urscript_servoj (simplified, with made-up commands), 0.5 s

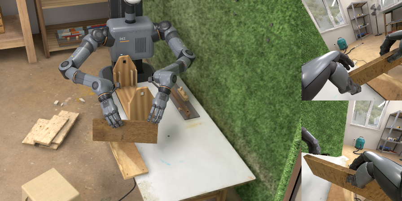R joints 48 55 -41 93 42 -47 68, 754 -202 488, 33 41 -85, 94 -22 25, 10, tips 17 32 123, 25 59 125, 6 59 124, -14 58 120. L joints 72 28 -52 69 56 -47 42, 773 -44 511, 14 -40 -91, -93 27 -26, 56, tips 17 -6 124, 26 -78 125, 6 -79 125, -15 -79 121. Torso joints 88. Base. Camera 2218 -427 1711, -78 20 -59, 24 97 1
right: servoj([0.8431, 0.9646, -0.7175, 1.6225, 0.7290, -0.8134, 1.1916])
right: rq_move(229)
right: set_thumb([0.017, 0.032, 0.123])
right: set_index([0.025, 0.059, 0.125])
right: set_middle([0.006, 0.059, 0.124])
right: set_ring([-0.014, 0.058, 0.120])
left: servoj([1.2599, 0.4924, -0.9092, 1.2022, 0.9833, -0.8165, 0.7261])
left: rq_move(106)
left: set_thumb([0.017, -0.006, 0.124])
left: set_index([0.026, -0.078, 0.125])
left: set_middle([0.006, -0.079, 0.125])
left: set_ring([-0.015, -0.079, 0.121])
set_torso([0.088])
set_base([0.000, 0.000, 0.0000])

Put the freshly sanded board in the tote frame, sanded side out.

right: servoj([0.8961, 0.7923, -0.7598, 1.5671, 0.5556, -0.8663, 1.3084])
right: rq_move(255)
right: set_thumb([0.022, 0.069, 0.106])
right: set_index([0.023, 0.038, 0.116])
right: set_middle([0.006, 0.050, 0.120])
right: set_ring([-0.014, 0.054, 0.119])
left: servoj([1.2584, 0.4925, -0.9080, 1.2036, 0.9845, -0.8149, 0.7247])
left: rq_move(130)
left: set_thumb([0.017, -0.015, 0.124])
left: set_index([0.026, -0.077, 0.125])
left: set_middle([0.006, -0.078, 0.125])
left: set_ring([-0.016, -0.078, 0.121])
set_base([0.000, 0.000, -0.0001])
